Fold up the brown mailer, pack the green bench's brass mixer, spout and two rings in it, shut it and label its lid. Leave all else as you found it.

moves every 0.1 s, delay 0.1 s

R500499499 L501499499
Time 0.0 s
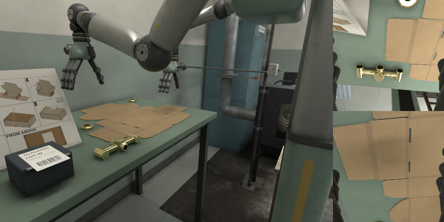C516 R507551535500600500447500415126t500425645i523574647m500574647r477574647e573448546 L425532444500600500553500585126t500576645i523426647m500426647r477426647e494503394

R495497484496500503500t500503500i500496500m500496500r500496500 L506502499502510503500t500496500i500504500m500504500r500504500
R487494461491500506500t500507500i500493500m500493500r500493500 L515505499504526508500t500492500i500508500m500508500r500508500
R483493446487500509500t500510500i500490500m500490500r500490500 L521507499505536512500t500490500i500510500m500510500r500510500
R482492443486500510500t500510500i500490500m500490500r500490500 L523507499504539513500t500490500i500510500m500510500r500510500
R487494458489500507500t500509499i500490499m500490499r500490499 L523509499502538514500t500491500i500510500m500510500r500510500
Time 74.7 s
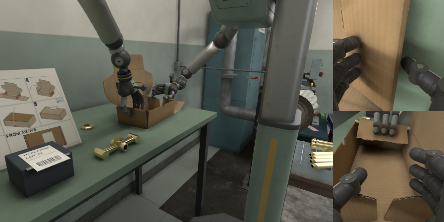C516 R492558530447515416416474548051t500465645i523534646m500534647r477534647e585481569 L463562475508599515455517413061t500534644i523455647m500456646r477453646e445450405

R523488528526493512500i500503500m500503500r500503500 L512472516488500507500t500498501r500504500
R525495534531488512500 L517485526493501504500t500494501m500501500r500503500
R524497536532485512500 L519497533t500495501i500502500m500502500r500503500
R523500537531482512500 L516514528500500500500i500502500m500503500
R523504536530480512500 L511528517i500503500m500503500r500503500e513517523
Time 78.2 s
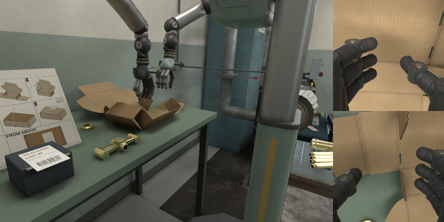C516 R500547534493599488450486415069t500456645i523542646m500543647r477543647e559437577 L472548491496600503450500413029t500524645i523477646m500477646r477478646e450445429

R501499499 L496482473507500512500
L499493487
L500499498501500501500
Le500498501
L500500500
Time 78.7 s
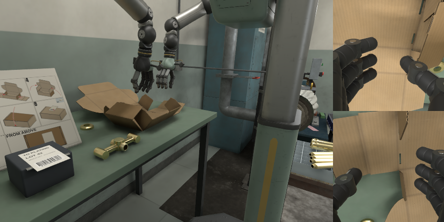C516 R501547534493599488450486415069t500456645i523542646m500543647r477543647e559437577 L471544485485598509450501413029t500524645i523477646m500477646r477478646e447441422

hold
hold
hold
L501500498
R501499498 L501500497
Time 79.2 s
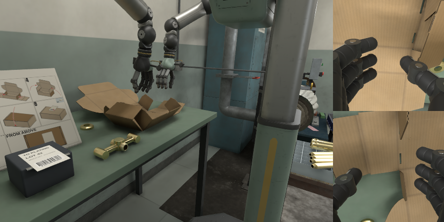C516 R501547534493599488450486415069t500456645i523542646m500543647r477543647e560437577 L471544485485598509450500413029t500524645i523477646m500477646r477478646e447441422

L501500496
hold
R501499499
hold
hold
R488503479502500498500 L489503492495500499500
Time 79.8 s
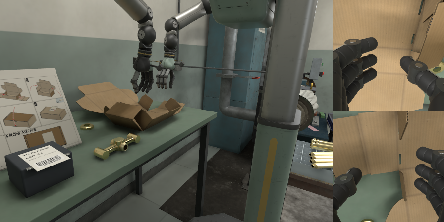C516 R501547534493599488450486415069t500456645i523542646m500543647r477543647e560437577 L471544484485598509450500413029t500524645i523477646m500477646r477478646e447441422

R475508458505500497500 L477507485490500497500
R468510449506500496500e437511463 L470510482489499496500
R469510449506500496500e441509458 L471510482490499496500
R473511454505500497500e450511457 L479511486492500497500
R479517461504500498500e459515458 L488512491494500498500
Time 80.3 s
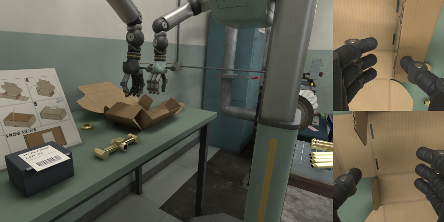C516 R488552511499600496450496414069t500456645i523542646m500543647r477543647e531443557 L458549476492599493450489414029t500524645i523477646m500477646r477478646e447442421

R487529476503500499500e474522467 L495514495496500499500
R496540490 L499516498
R500546498 L501517500
R501546500 L501516500
R501533501 L501509499
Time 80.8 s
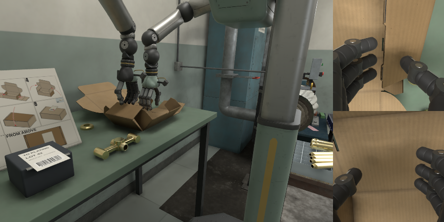C516 R483572502501600500449500414069t500456645i523542646m500543647r477543647e525458544 L456558473493599488450486415029t500524645i523477646m500477646r477478646e448447423

R502521500 L501503499
R502515500
R502513499 L500499498
R502509501 L497498494
R502509502r500502501 L493497489
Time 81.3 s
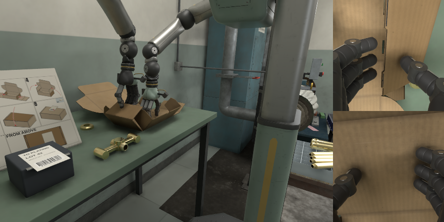C516 R483581502499600499450499414068t500456644i523542646m500541646r477541646e525462543 L456559472493599488450486415029t500524645i523477646m500477646r477478646e448448422

Rt500500501i500502501m500502501r500502501 L489493485
Rr500503501 L488488483e493488482
Rm500503501 L489485482502500499500e492486476
Re496503493 L489485482504500498500
Rt500499501r500504501 L488487481505500496500
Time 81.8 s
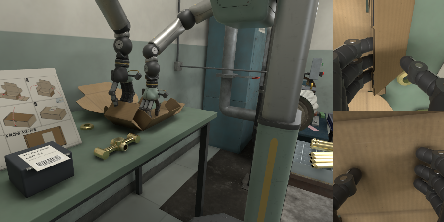C516 R483581502499600499450499414068t500456645i523542646m500542646r477542646e525462542 L451554464494599490450488414029t500524645i523477646m500477646r477477646e444442409

Ri500502501m500503501 L487489480506500495500
Rm500504501 L487494478507500495500
Rr500504501 L487497479508500495500
Ri500503501 L490497486506500496500
Rr500505501 L495495494503500498500
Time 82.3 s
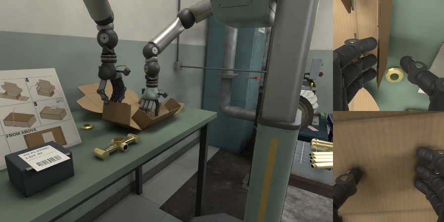C516 R483581502499600499450499414068t500456645i523542647m500542647r477542646e525461543 L444550452502600503450503414029t500524645i523477646m500477647r477477646e444440387

L503491506
Rt500498501m500505501 L510486516499500502500
Rr500506501 L512479523499500506500
L512476527500499509500e498486525
Rt500497500i500503500m500505500 L514483532502499509500e500492531
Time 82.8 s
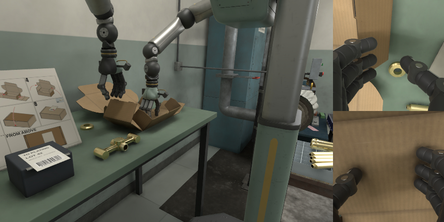C516 R483581502499600499450499414068t500457645i523543647m500542647r477542647e525461543 L447542459497600504449502414029t500524645i523477646m500477647r477477646e443435393

L516493538503500508500e501499536
Rr500506500 L517499541504500507500e503502539
Rt500496500 L516501537504500507500
L510500523503500505500
L504500507
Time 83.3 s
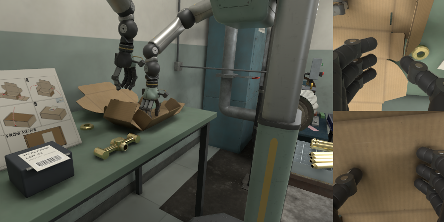C516 R483581502499600499450499414069t500457645i523543646m500544646r477542646e525461542 L454539479482598510450500414029t500524645i523477646m500477647r477477646e444436411

Ri500503501r500506501 L500500500
hold
Rt500495501
Rm500503501r500507501
L500499501
L499499502
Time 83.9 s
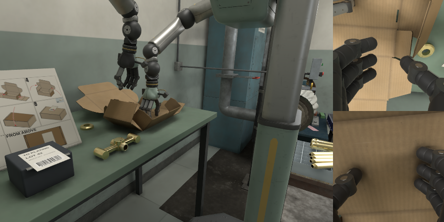C516 R483581502499600499450499414070t500456645i523543647m500544647r477542647e525461542 L455540479482598510450500413029t500524645i523477646m500477647r477477646e444436411

Rt500495501m500502501 L499500502
Rt500494500
L500500501
Ri500504500m500502500
Rm500502500 L499505501501500500500
Ri500505500 L496520501502501503500
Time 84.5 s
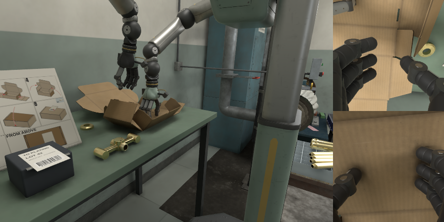C516 R483581502499600499450499414070t500456645i523542647m500544647r477543647e525461543 L454540480482598510450500413029t500524645i523477646m500477647r477477646e444437411

Rm500501500 L493533501503501505500
L493537501504500506500
Rr500507500 L491531498504500505500e502518497
L489516491503500504500e499506490
L487503486
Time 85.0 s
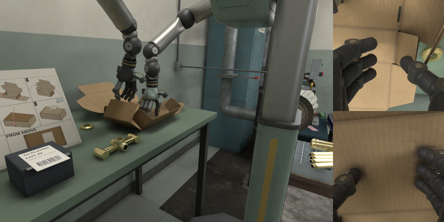C516 R483581502499600499450499414071t500455645i523544646m500544646r477543647e525461542 L449555479473595515449500414029t500524645i523477646m500477647r477477646e445446410

L486497483501500502500
Ri500503501 L486498485
Rm500500501 L486504492501500501500
Rr500505501 L486510500
Rt500495501i500503501 L487513505
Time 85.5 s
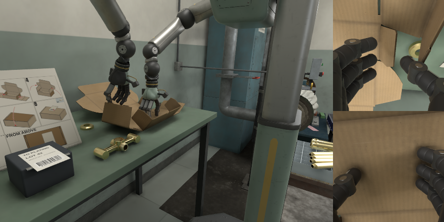C516 R483581502499600499450499414071t500455645i523543646m500543646r477545646e525462542 L442556472471594517450500414029t500524645i523477646m500477647r477477646e444446402

L489513507
Rr500503501 L494508505
Ri500503500r500504500
Rt500502500i500499500m500499500r500499500
Rt500506500i500497500m500497500r500497500
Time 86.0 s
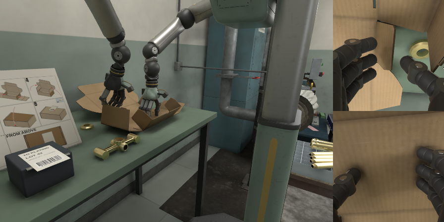C516 R483581502499600499450499414071t500455645i523543647m500543647r477545647e525461542 L438561474471594517450500414029t500524645i523477646m500477647r477477646e445448403

Rt500507500i500496500m500496500r500496500
Rt500506500i500497500m500497500r500497500
Ri500498500m500498500 L504504498501500501500t500496500i500504500m500504500r500503500
Rt500505500r500498500 L509511495502500503500t500495500m500505500r500504500
Rt500504500 L509516496502500504500i500504500m500505500r500504500e502510501
Rt500503500i500499500m500498500 L503516501502500504500t500495500i500504500m500505500r500504500e502509505
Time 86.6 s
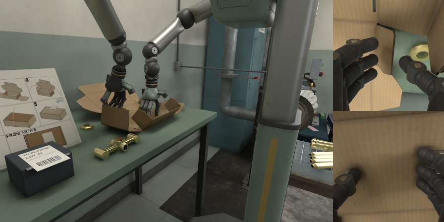C516 R483581502499600499450499414070t500455645i523543646m500543646r477545646e525462542 L440564473468593519450500414023t500521645i523480646m500481647r477480646e445451403

Rm500499500 L499514505502500502500t500495500i500504500m500505500r500504500
Rt500503500 L497511506501500501500i500504500m500505500r500504500
Rm500499501r500499501 L498506505t500495500i500504500m500505500r500504500
Rt500502501 L501502504t500496500i500504500m500505500r500504500
L503499504t500496500i500504500m500505500r500504500
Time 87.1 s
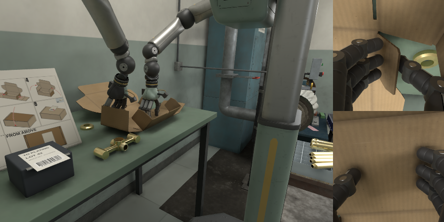C516 R483581502499600499450499414071t500455645i523543646m500543646r477545646e525462542 L439570475465591520450500414010t500515645i523486646m500488647r477485646e446454405

L504498504t500496500i500504500m500505500r500504500
Rt500501500 L504499504t500495500i500504500m500505500r500504500
Rt500502500 L503500505i500505500m500505500r500504500
L503500504t500501500i500505500m500501500r500504500
L504500502i500505500r500504500
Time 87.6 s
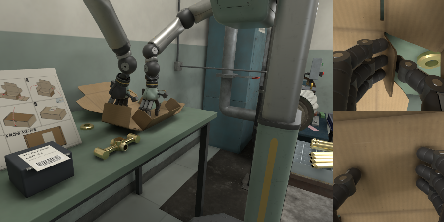C516 R483581502499600499450499414070t500455645i523543646m500543646r477545646e525462542 L441569477465591521450500414001t500511645i523492646m500493647r477491646e446454407

L506500500499500499500m500500499r500505500
L507500499t500491497i500502499m500505498r500502499
L508501498499500498500t500481492i500506497m500510496r500506497
L509501498t500473485i500510494m500514494r500510494
Rt500501500 L508502497499500498500i500512493m500514493r500511494
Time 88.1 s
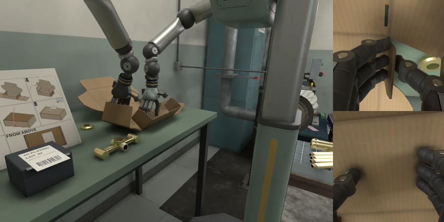C516 R483581502499600499450499414071t500455645i523543646m500543646r477545646e525462542 L444569477467592520450500414000t500510645i523494647m500494646r477494646e447455407

L509503496m500515493
L509503495498500498500r500511496
R502509502i500500501m500500501 L509504494r500510496
L509505494498500497500m500515493
L509506493
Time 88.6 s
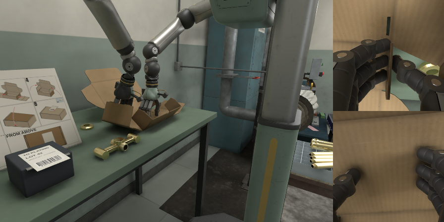C516 R483581502499600499450499414071t500454644i523543646m500543646r477545646e525462543 L448570476468593519450500414000t500509644i523494646m500494646r477494645e447456407

L509506494498500497500e501501503
L509507494
L508508494498500497500
L508509494497500497500
L507509494497500497500
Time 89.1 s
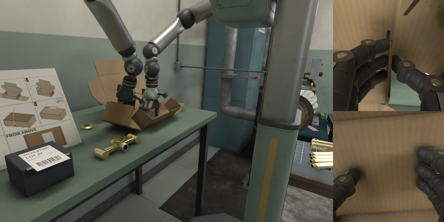C516 R483581502499600499450498414071t500454644i523543646m500543646r477545646e525462542 L451573474471594517450500414000t500509644i523494646m500494646r477494645e447457408

L506509495498500497500
L506510495498500497500
L506511495498500497500t500477487i500514494m500516492r500510497
L505511495498500497500
L505511495498500497500
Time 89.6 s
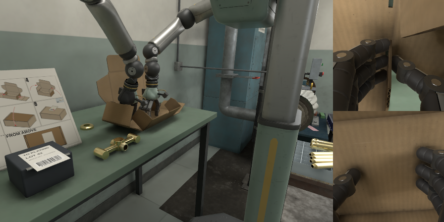C516 R483581502499600499450498414071t500454644i523543646m500543646r477545646e525462542 L453577472474595516450500414000t500509644i523494647m500494646r477494645e448459408

L504509496498500497500
hold
hold
R502487502
R502469502
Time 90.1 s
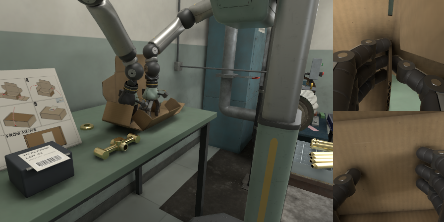C516 R483580502499600499450499414071t500455644i523543647m500543647r477545647e525461543 L454578472475596515450501414000t500509644i523494647m500494646r477494645e448460408

R500472500r500499500
R502488499r500499500
Li500515492m500517492
hold
hold
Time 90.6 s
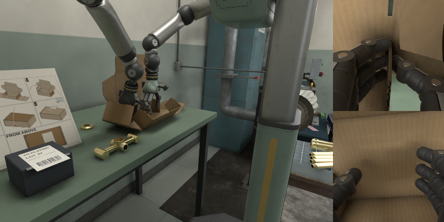C516 R483572502500600500449500414070t500456644i523543647m500543647r477544647e525456546 L454578472476596515450501414000t500509644i523494647m500494646r477494645e448460408

hold
R501500501
R501500502
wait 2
R500500500
hold
R501487499t500504501i500497500m500497500r500497500
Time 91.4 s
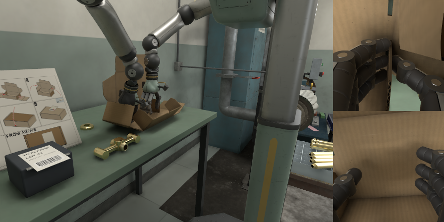C516 R483572503500600500449500414070t500456644i523543647m500543647r477543647e525456546 L454578472476596515450501414000t500509644i523494647m500494646r477494645e448460408

R501463500t500506501i500495500m500495500r500495500e500477509
R504452503497502502500e509470521
R509458507492507504500t500501500i500500499m500500499r500499500e525476534 Lt500478488i500515491m500517491r500509496
R515471513486512507500t500505499i500497499m500497499r500497499
R520481518480516509500t500501500i500499500m500498500r500499500
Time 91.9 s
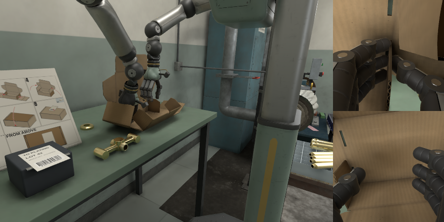C516 R485554505495600492444491418061t500460645i523539646m500539647r477540647e536445561 L454578472476596515450501414000t500509644i523494646m500494646r477494645e448460408

R523486520476518509500t500503500i500498500r500498500
R524488520475518508500t500499500
R523490517474518507500
R521493513473518506500
R519496509473518504500e561511507
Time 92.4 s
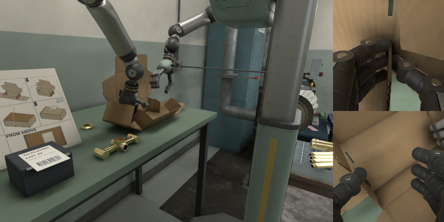C516 R496546515473585454425452455058t500462645i523537646m500537647r477537647e578451581 L454578472475596515450500414000t500509644i523494646m500494646r477494645e448460408

R518499505472518503500e550512501
R516502501471518502500
R515505496471516501500 Lr500508497
R515507494470515500500
R514508492469514498500
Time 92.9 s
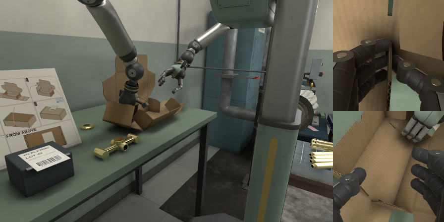C516 R505546516452552429420441511058t500461645i523537646m500537647r477537647e599460579 L454578472476596515450500414000t500509644i523494646m500494646r477494645e448460408

R513508491468511498500
R513508491467509498500
R510507493475506498500
R505503496488503499500
hold
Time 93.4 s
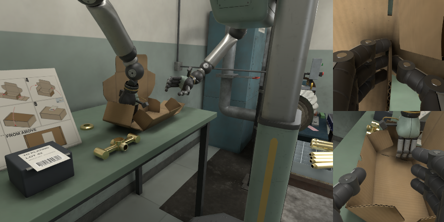C516 R511550512441515420422463550058t500461645i523537646m500537647r477537647e604474573 L454578472476596515450500414000t500509644i523494646m500494646r477494645e448460408

R500500498500500500500
R500500498
hold
hold
R499499498
Lt500479489i500516492m500518491r500508498
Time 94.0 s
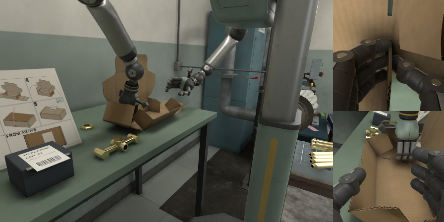C516 R511549512441514420422463551058t500461645i523537646m500537647r477537647e604474573 L454578472476596515450500414000t500509644i523494646m500494646r477494645e448460408

hold
hold
R499513499500499500500
R498525500
R495525502500499500500
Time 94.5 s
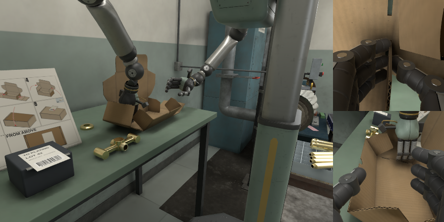C516 R511553512442514420422463550058t500461645i523537646m500537647r477537647e601477571 L454578472475596515450500414000t500509644i523494646m500494646r477494646e448460408

R492518504
R488509506
R485503508
R484498509
R483498510
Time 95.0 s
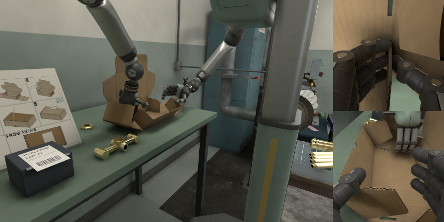C516 R505560515443513419421463550058t500461645i523537646m500537647r477537647e595482569 L454578472476596515450500414000t500509644i523494646m500494646r477494646e448460408

R483499510
R484501510
R485502509500500500500
R486504508500501499500
R488505507499501499500
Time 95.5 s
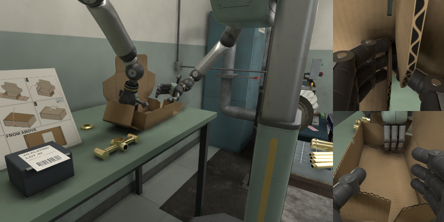C516 R496559520443514419421464550058t500461645i523537646m500537647r477537647e589483568 L454578472476596515450500414000t500509644i523494646m500494646r477494646e448460408

R490506505499500498500
R492507504499500498500
R494507504498500497500
R496509503498500496500
R498509502498500496500 Li500516491m500519490r500509496
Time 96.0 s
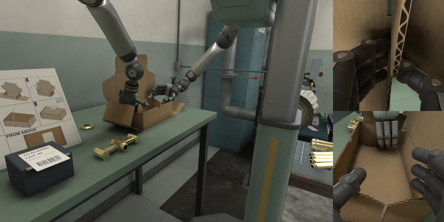C516 R491561523444514419419472551058t500462645i523537646m500537647r477537647e583485566 L454578472475596515450501414000t500509644i523494646m500494646r477494646e448460408

R499510501498500497500
R500510500498500497500
R501511500498499497500
R501513500497499496500
Rr500499500
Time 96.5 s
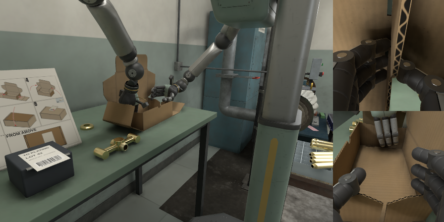C516 R490562523446513417417479551058t500461645i523537646m500537647r477538646e581486565 L454578472475596515450500414000t500509644i523494646m500494646r477494646e448460408

Rt500501501
Rr500499500
hold
Lt500484493i500512494m500514493r500507497
L500504498t500495498i500504498m500505498r500502499
Rt500501500r500499501 L500503499t500501500i500499500m500499500r500499500
L500502499
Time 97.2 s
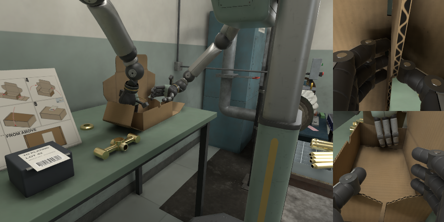C516 R490562523446514417417478551058t500461646i523537646m500537647r477537646e581486565 L454578472476596515450500414000t500510645i523493646m500493646r477493646e448460409

Li500499500m500499500r500499500
Rt500501499 L500500500t500500499r500499500
L500497501t500503500i500497500m500497500r500497500
Rr500499500 L500488500499500499500t500507500i500492500m500491500r500492500
L501478500499500498500t500512500i500489500m500489500r500489500
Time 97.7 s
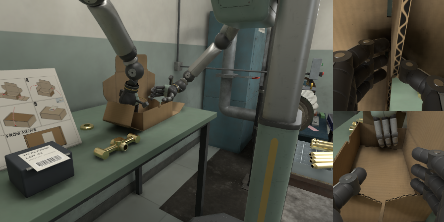C516 R490562523446514417417478551057t500462645i523537646m500537647r477537647e581486565 L455576472477596514450500414006t500513644i523489646m500490646r477489646e448459408

L502471499498500498500t500513500i500488500m500487500r500488500e494481498
L502468498498499498500i500490500r500490500e494478499
Rt500499500 L502466499498499497500t500507500m500494500
L502465498498499496500t500505500
L502463495498500493500t500502500
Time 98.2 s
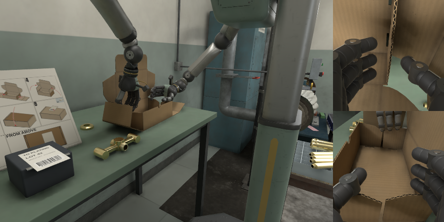C516 R490562523446513417417478551057t500462645i523537646m500537647r477537647e581486565 L456559471482598511450500413032t500527645i523476647m500477647r477476646e445448406

L501460493499500490500t500499500
L497463487501501487500e495475467
L493470480504501485500e498480455
Rt500499501 L485481469510501483500e504486430
L478493459517501482500e514497414
